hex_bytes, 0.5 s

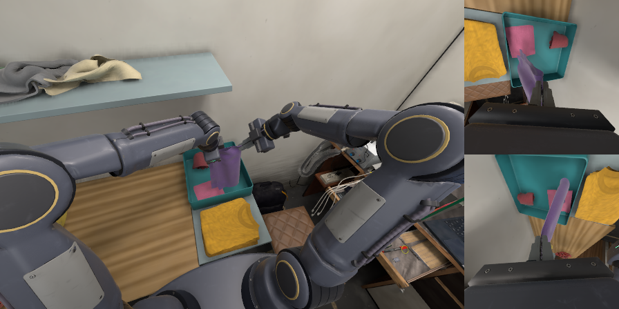R 38 456 465, -66 73 17, 26 44 -86, 2. L -71 467 437, 2 89 45, -25 -43 87, 2. Base. Camera 1572, 0 73 68, 100 0 0

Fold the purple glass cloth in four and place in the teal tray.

A4772C9CE8E07F7778FFF7988DEAD36E8812836FFF800800800
